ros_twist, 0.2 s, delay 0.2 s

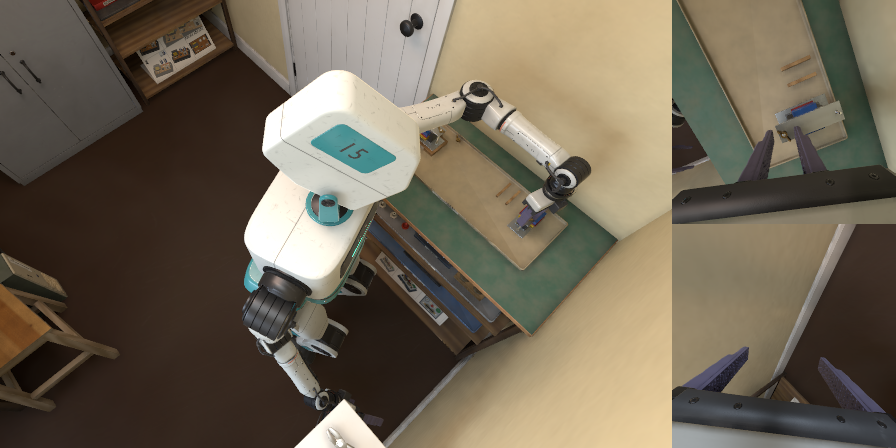R 344 -300 412, 62 14 -77, -78 11 -61, 128. L 532 370 892, 0 0 -100, 60 80 0, 38. Base. Camera 257 -356 2038, -18 37 -91, 90 44 0

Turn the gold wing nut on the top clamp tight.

right_twist: {linear: {x: 0.000, y: 0.000, z: 0.000}, angular: {x: 0.00, y: 0.00, z: 0.00}}
right_gripper: {position: 0.128}
left_twist: {linear: {x: 0.000, y: 0.000, z: 0.002}, angular: {x: 0.00, y: 0.00, z: -2.01}}
left_gripper: {position: 0.000}
cmd_vel: {linear: {x: 0.000, y: 0.000}, angular: {z: 0.00}}
